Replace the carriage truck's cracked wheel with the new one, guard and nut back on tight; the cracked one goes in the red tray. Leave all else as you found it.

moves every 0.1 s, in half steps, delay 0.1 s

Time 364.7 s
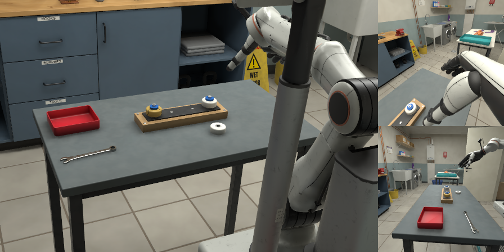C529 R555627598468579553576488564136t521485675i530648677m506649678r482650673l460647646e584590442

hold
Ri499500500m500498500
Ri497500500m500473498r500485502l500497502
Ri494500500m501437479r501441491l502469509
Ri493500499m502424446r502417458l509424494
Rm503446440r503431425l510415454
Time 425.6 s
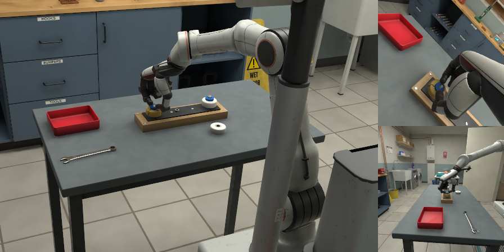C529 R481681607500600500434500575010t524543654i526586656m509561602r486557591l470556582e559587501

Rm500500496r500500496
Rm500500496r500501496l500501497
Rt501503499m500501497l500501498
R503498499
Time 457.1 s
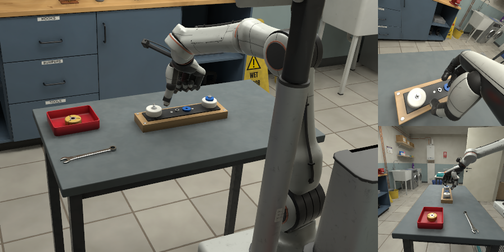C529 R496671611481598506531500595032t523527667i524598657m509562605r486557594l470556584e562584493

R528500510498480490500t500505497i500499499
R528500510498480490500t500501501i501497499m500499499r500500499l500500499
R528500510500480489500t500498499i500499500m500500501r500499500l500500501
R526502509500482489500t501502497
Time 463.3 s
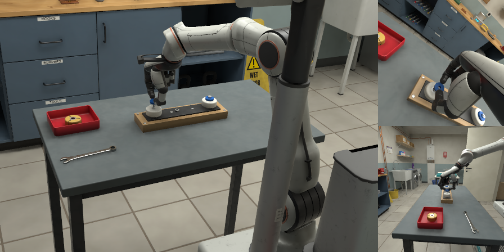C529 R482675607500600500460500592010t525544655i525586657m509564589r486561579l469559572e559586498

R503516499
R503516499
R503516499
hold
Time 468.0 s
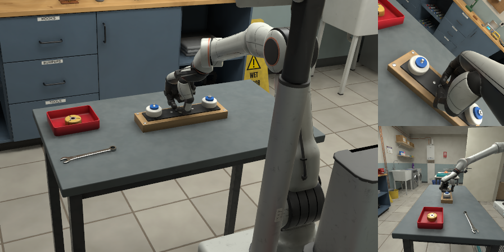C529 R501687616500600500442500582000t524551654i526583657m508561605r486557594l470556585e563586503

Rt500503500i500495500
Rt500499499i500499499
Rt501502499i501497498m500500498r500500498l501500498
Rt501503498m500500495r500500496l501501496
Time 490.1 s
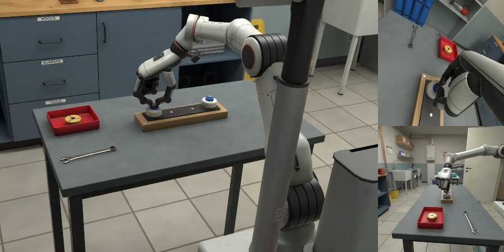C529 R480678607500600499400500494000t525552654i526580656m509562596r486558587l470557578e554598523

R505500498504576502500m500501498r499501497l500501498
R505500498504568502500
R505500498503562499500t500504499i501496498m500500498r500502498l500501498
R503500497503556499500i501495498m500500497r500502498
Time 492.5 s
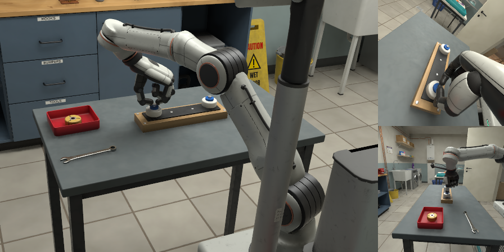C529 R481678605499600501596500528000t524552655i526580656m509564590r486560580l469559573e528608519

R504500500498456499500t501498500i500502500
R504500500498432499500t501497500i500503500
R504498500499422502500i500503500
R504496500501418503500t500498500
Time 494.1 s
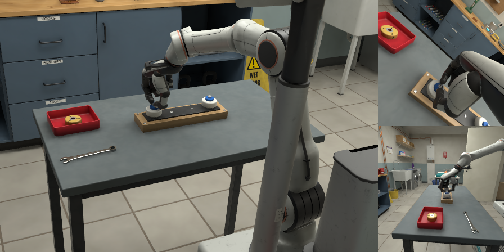C529 R481678607501600500442501582003t524549655i525585657m509561604r486558591l469556582e559586499

R502496501499454502500
R499498502499450502500l501499501
R499496502498446504500l501499501
R500496500498444504500
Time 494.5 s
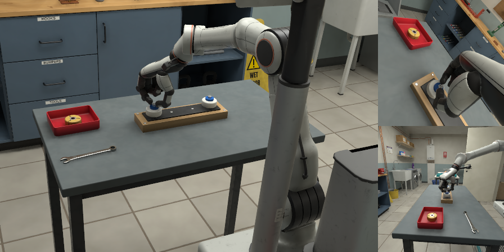C529 R481678607501600500420501559003t524549655i525585657m509562605r486557593l469556584e559588504

R500496500498438504500
R498498499497430501500t500502500i500498500
R500498500497422501500t500505500i501495500
R498498499497418501500
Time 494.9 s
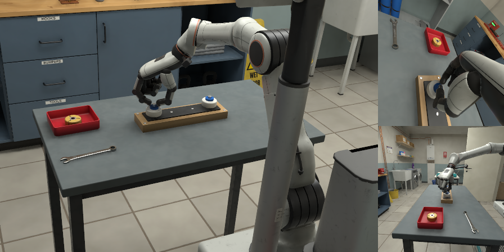C529 R481678607501600501400501509002t524550655i525584657m509562605r486557593l470555585e557592515

R500498500497440501500t500499500i501495500
R500500500496472500500t500500499i500499499
R501500498t500502498i500497498m500500498r500500498l500500498
Rm500500495r500500496l501500496
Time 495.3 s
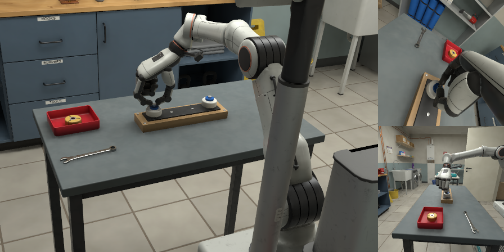C529 R480678607500600501404500474000t524551655i526581657m509562605r486557593l470555585e552601527

Rt500503499i500497498r500500496
R503498499500522500500m500500495r500500496l501501496
R504498500500558500500m500500496r500501496
R505498498502578501500m500500496l500501497
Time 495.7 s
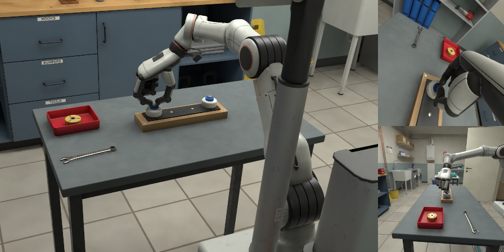C529 R480678607501600499402500480000t524552654i526580656m509562600r486557589l470556580e553600526

R505498498504578502500r499501497l500501498
R505498498504572502500
R503498497504564502500t501504499i501495498m500501497r500501497l500501498
R503498497503558499500m500501496r500501497l500501497
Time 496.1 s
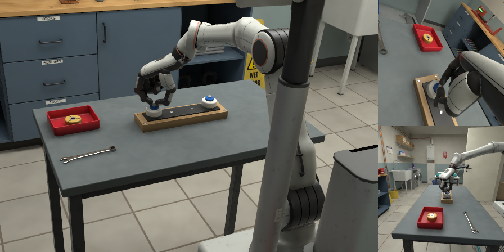C529 R481678607500600498409501541000t524552654i526581656m509562596r486558585l470557577e558590511

R503500497503554499500t501505498r500501497l500501497
R503500497503550499500i501494498m500501497r500501497l500501497
R503500497503548499500m500501497r500502498
R502500496503546499500
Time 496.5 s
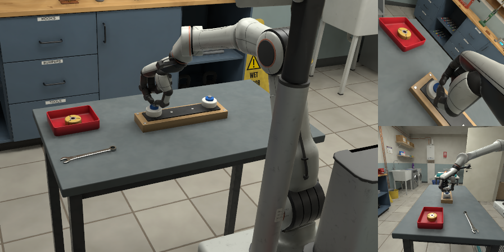C529 R481678607500600498433501574000t525552654i526580656m509564591r486559581l469559573e559587502

R502500496503544499500r499502499
R502500495503544499500
R502500495501546498500
R502500496501550498500
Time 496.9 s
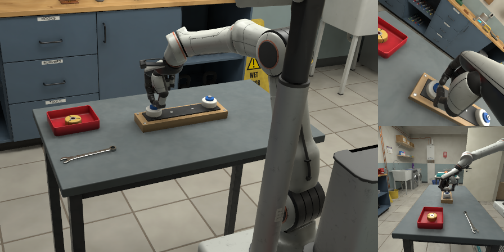C529 R482678607499600499458500591000t524552654i526580657m509564589r486561580l469559573e559586498

R502500496501556498500
R502500496501566498500
R502500496502574496500
R502500496502580496500
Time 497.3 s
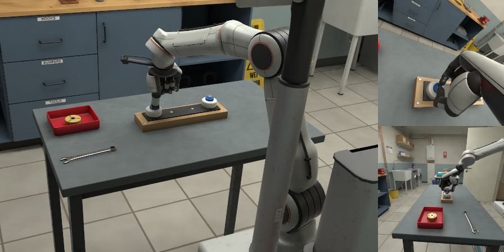C529 R482678607498600500507501600000t524552654i526580657m509564589r485561580l469559573e554587499

R500500496499586497500
R500500496499588497500
R499500497499584497500
R499500497499580497500
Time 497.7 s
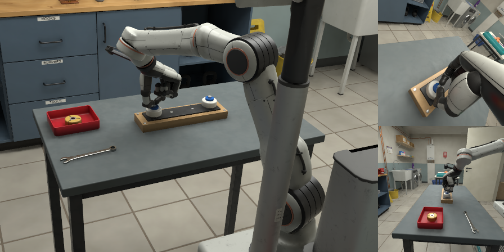C529 R482678606498600501559500580000t524552654i526579656m509564589r485561580l469559573e542593506

R501500498499576497500
R501500498498572499500i501496498r500500499
R501500498498548499500t500502499i500498499
Rt500499500i500501500r499500500
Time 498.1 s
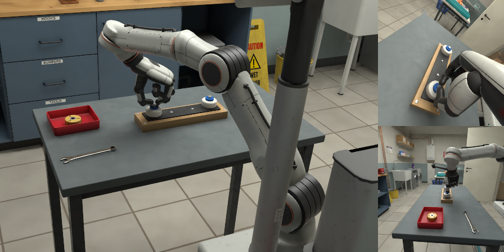C529 R481678605499600501595500530000t524552654i526580657m509564589r485561580l469559572e529606518

R504500502496478498500r500500501
R504500502498444499500t500498500i500502500r500500501
R504498500499426502500t500497500i499503500r500501500
R505498498499420502500r500500499
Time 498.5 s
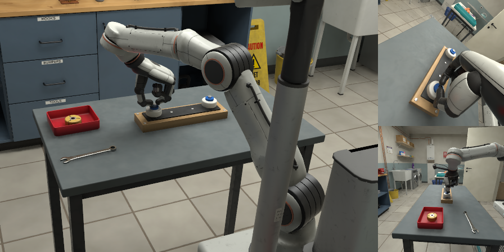C529 R482679606500600500586500552001t524550654i526581656m509564589r486561581l469559573e531604516

R504496500501416503500t500498500
R502496501501414503500
R503496499501412503500t501500500i500501500m500499502r500499502l500499502
R503496499503414503500t501501500m500499507l501498505
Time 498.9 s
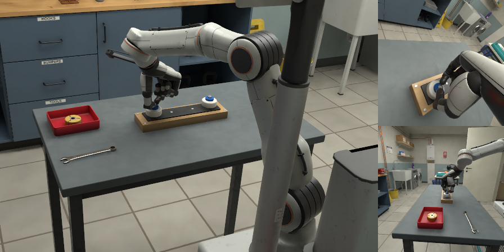C529 R482679606501600499546501589004t524548654i525583657m509564589r486561580l469559572e544592505

R503494499502422505500i500501500m500499508r500497508l501499504
R502494501502428505500t500501500m500500509r500498507l502497505
R502496501503438503500m500499507l501497505
R504496502501446503500m500498505r500501504l501498504
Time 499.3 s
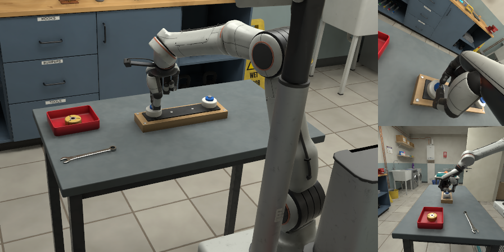C529 R482679607501600499481501598003t525549654i525584657m509562599r486558588l470556579e555587499

R502494501500452504500m499500503r500500503
R502496501500454504500m499501503r500500503l501500502
R502496501501456503500r500499502l500500502
R504496502499456502500m500500502r500499502
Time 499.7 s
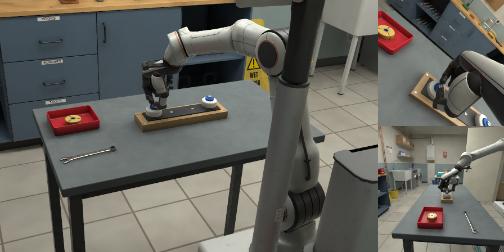C529 R482679607501600500447501585003t525549654i525585657m509562604r486558592l470554583e559586499

R502498501498456504500r500499502l500501502
R500498500498454504500
R499496502499450502500
R499496502499446502500
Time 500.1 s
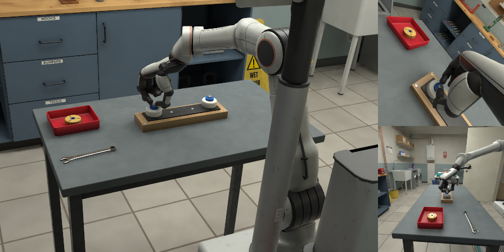C529 R481678607501600500421501561003t525549654i525585657m509561605r486557594l469555585e559587503

R500498500498442504500
R500498500498436504500
R498498499497428501500t500503500i500496500
R498498499497420501500t500505500i500495500
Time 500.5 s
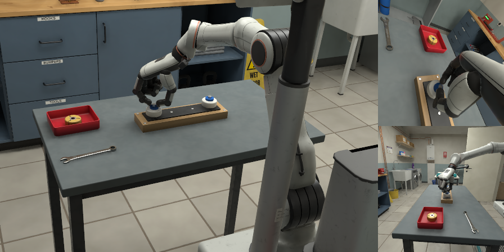C529 R481678607501600501402500520003t525549654i525585657m509561605r486557594l469555585e557591512

R498498499497420501500i501495500
R500498500496448500500t500499500i501494500
R501500498496480500500t500500499i500498498r500500499
Rt500502498i500497497m500500497r500501497l501500497
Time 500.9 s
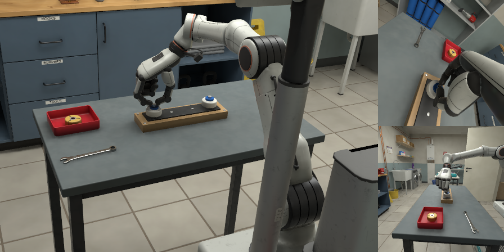C529 R480678607500600501404500474000t525551655i526580658m509561605r486557594l469555585e552600526

Rm500500495r500500496l501501496
R503498499498506499500t501503499i501497499r500500496
R503498499500534500500m500500495r500500496l500501496
R504498500500566500500m500500496r500501496
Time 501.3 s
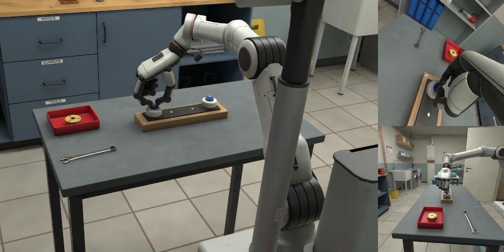C529 R480678607501600499402500478000t525552653i526580656m509562600r486557590l470556581e552601527

R505498498502578501500m500501496l500501497
R505500498504576502500r499501498
R505498498504570502500
R505498498504564502500
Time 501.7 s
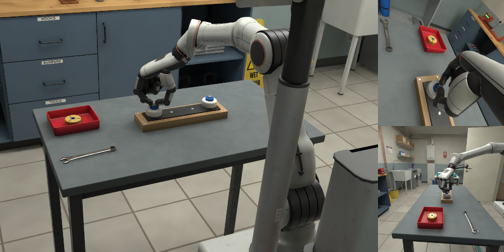C529 R481678607500600499404501527000t525552654i526580656m509562596r486558586l469557578e557592513

R504500495503556499500
R504500495503552499500
R503500497503548499500
R502498496503546499500
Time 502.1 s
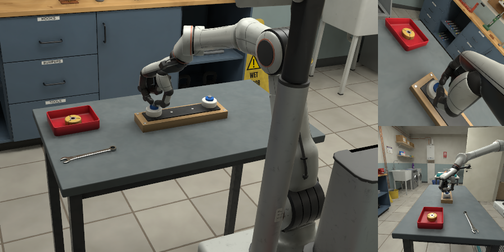C529 R481678607499600498428501569000t525552654i526580657m509563596r486558586l469558577e559587503

R502500496503544499500
R502500496503544499500
R502500495501544498500
R502500495501546498500
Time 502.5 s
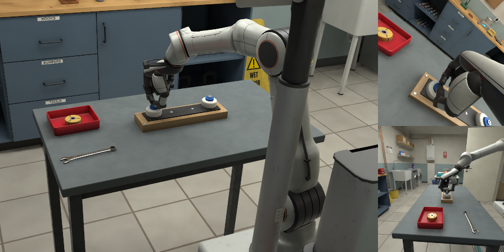C529 R482678607499600499452500588000t525552654i526580657m509563596r486558586l469558577e559586499

R502500496501550498500
R502500496502558496500i500496498m500500499r500501499l501500499
R502500496502568496500r500501498
R502500496501576498500t500503499m500500498
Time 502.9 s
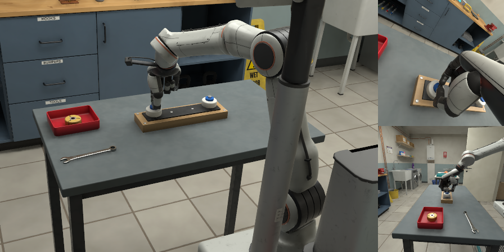C529 R482678607499600499496501600000t525552654i526580656m509563595r486558585l469558577e556586498

R502500496501582498500l500500499
R500500496500586496500t501504499i501496498m500500498r500501498l500500499
R500500496500586496500t501505498i501495498m500501498r500501497l500501498
R500500496499586497500
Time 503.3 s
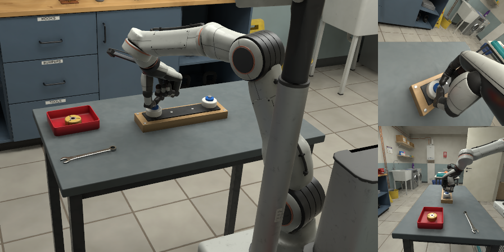C529 R482678606499600500555500584000t525551654i526579656m509563593r486559583l469558576e545591504

R499500497499582497500t501506498m500501497r500501497l500501498
R499500497499576497500
R501500498498568499500t501505498i501496498
R501502498498542499500t500501499i500499499m500500501r500500501
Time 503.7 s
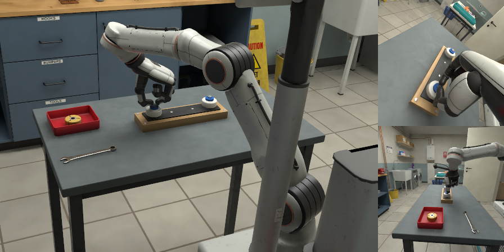C529 R482678605499600502593500538000t525552655i526579657m509564590r486560580l469559573e531604516

R502502501496508498500t500499500i500501500m500500502l500500501
R504500502496470498500t501498500
R504500500498440499500t501497500i500502500
R505498498499426502500t501497500i500503500
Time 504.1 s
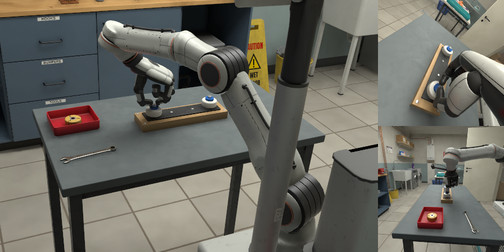C529 R481679606500600500593500536000t524550654i526580657m509564591r486560581l468559574e528607519

R503498499501420503500t500498500
R503496499501416503500
R503496499501412503500
R504494500501412503500t499501500i499501500m500499504r500499503l501500502
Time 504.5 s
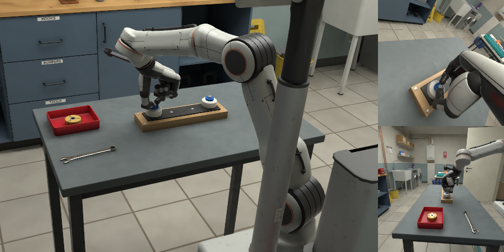C529 R482679606501600499550500587004t525548654i526583657m509564592r486560581l468559574e541594507

R503496499501416503500m500499507r500500505l502497506
R502496501502422505500m500499508r500500505l501497506
R502496501502430505500m500499507r499500504l501498505
R503496499500438504500m500500503r500500503
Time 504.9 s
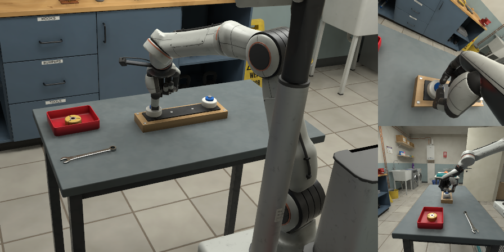C529 R482679607501600499491501600003t524549654i525584656m509562599r486560587l469556580e553587499

R502496501500446504500m500500502r500499502l501500502
R504496502501454503500r500499502
R504496502501456503500m500500502r500499502l500500502
R502496501500456504500m500500502r500499502
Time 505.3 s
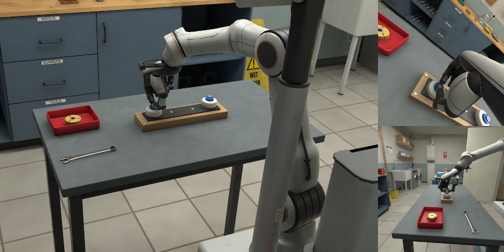C529 R482679607502600500452501588003t524549654i525584657m509562602r486559590l470556582e558586499

R502496501498456504500m499500502r500499502
R502498501499456502500m499500502r500499502l501500501
R500498500499454502500r500499502
R500496500498450504500
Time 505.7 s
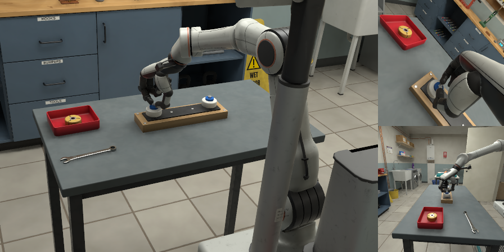C529 R481679607501600500426501567003t524549654i525584657m509561604r486557592l470556584e559587502

R500496500498446504500r500500501
R500496500498440504500
R498498499497434501500
R498498499497428501500t500504500i501496500
